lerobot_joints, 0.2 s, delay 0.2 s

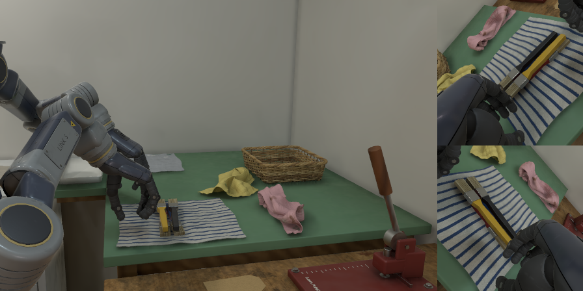R joints 38 52 -88 122 25 -90 55, 408 -50 68, 0 0 -100, 96 28 0, 26, tips 15 26 125, 21 68 125, 4 67 125, -13 68 122, -28 70 109. L joints 63 59 -95 127 37 -77 43, 408 143 68, 0 0 -100, -96 30 0, 26, tips 15 -27 125, 21 -68 125, 4 -67 125, -13 -68 122, -27 -70 109. Torso joints 525. Base. Camera 372 -865 385, 25 94 -21, 97 -26 2
{"right_j1.pos": 37.9, "right_j2.pos": 52.3, "right_j3.pos": -87.9, "right_j4.pos": 121.8, "right_j5.pos": 25.5, "right_j6.pos": -89.9, "right_j7.pos": 55.0, "right_grip.pos": 27, "right_thumb_x.pos": 14.8, "right_thumb_y.pos": 26.2, "right_thumb_z.pos": 124.6, "right_index_x.pos": 21.1, "right_index_y.pos": 67.6, "right_index_z.pos": 125.3, "right_middle_x.pos": 4.0, "right_middle_y.pos": 67.1, "right_middle_z.pos": 125.2, "right_ring_x.pos": -12.8, "right_ring_y.pos": 67.7, "right_ring_z.pos": 121.6, "right_little_x.pos": -27.6, "right_little_y.pos": 69.9, "right_little_z.pos": 109.3, "left_j1.pos": 63.4, "left_j2.pos": 59.0, "left_j3.pos": -94.7, "left_j4.pos": 126.6, "left_j5.pos": 36.8, "left_j6.pos": -77.4, "left_j7.pos": 43.1, "left_grip.pos": 27, "left_thumb_x.pos": 15.1, "left_thumb_y.pos": -26.6, "left_thumb_z.pos": 124.6, "left_index_x.pos": 20.9, "left_index_y.pos": -67.8, "left_index_z.pos": 125.5, "left_middle_x.pos": 3.9, "left_middle_y.pos": -67.2, "left_middle_z.pos": 125.1, "left_ring_x.pos": -12.8, "left_ring_y.pos": -67.9, "left_ring_z.pos": 121.8, "left_little_x.pos": -27.3, "left_little_y.pos": -70.1, "left_little_z.pos": 109.4, "t1.pos": 524.9, "forward.pos": 0.0, "left.pos": 0.0, "turn_left.pos": 0.0}

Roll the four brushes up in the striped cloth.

{"right_j1.pos": 39.3, "right_j2.pos": 49.9, "right_j3.pos": -91.8, "right_j4.pos": 120.6, "right_j5.pos": 21.8, "right_j6.pos": -87.3, "right_j7.pos": 55.3, "right_grip.pos": 27, "right_thumb_x.pos": 15.2, "right_thumb_y.pos": 26.6, "right_thumb_z.pos": 123.9, "right_index_x.pos": 21.1, "right_index_y.pos": 67.6, "right_index_z.pos": 125.2, "right_middle_x.pos": 3.9, "right_middle_y.pos": 67.0, "right_middle_z.pos": 125.1, "right_ring_x.pos": -12.9, "right_ring_y.pos": 67.6, "right_ring_z.pos": 121.6, "right_little_x.pos": -27.6, "right_little_y.pos": 69.7, "right_little_z.pos": 109.3, "left_j1.pos": 65.1, "left_j2.pos": 56.6, "left_j3.pos": -99.1, "left_j4.pos": 125.6, "left_j5.pos": 32.6, "left_j6.pos": -74.8, "left_j7.pos": 43.0, "left_grip.pos": 27, "left_thumb_x.pos": 15.2, "left_thumb_y.pos": -26.8, "left_thumb_z.pos": 124.5, "left_index_x.pos": 20.9, "left_index_y.pos": -68.0, "left_index_z.pos": 125.5, "left_middle_x.pos": 3.9, "left_middle_y.pos": -67.0, "left_middle_z.pos": 125.0, "left_ring_x.pos": -12.8, "left_ring_y.pos": -67.9, "left_ring_z.pos": 121.9, "left_little_x.pos": -27.3, "left_little_y.pos": -69.9, "left_little_z.pos": 109.4, "t1.pos": 524.8, "forward.pos": 0.0, "left.pos": 0.0, "turn_left.pos": 0.0}
